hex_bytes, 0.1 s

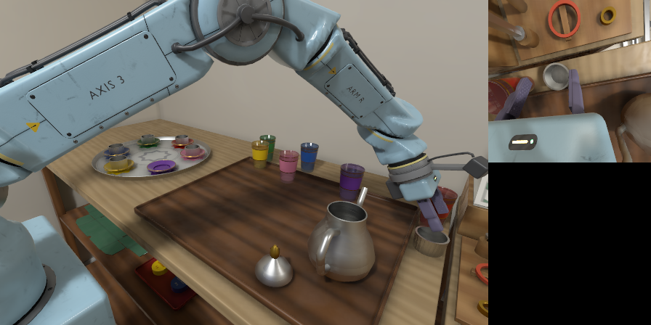R 334 269 370, 41 83 -38, -67 -1 -74, 64. Base. Camera 346, 0 39 92, 100 0 0

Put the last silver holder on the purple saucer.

7E77FD8338008008001E0800800800
